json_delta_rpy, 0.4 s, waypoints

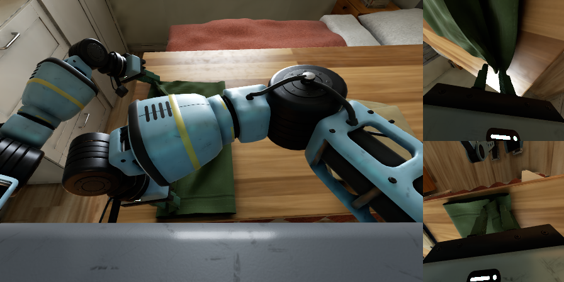R 297 101 32, -3 -32 -95, -4 95 -32, 28. L 724 208 36, 44 -53 -72, 22 84 -49, 25. Base. Head 0 58. Camera 192 0 471, 53 0 -85, 0 -100 0

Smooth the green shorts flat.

{"right": {"position": {"x": -1.1, "y": 33.4, "z": 11.2}, "rotation": {"roll": 15.0, "pitch": 0.6, "yaw": 0.4}}, "left": {"position": {"x": -2.9, "y": 47.4, "z": 12.4}, "rotation": {"roll": 2.1, "pitch": -1.9, "yaw": -4.1}}, "head": {"pan": 0.0, "tilt": -0.1}}
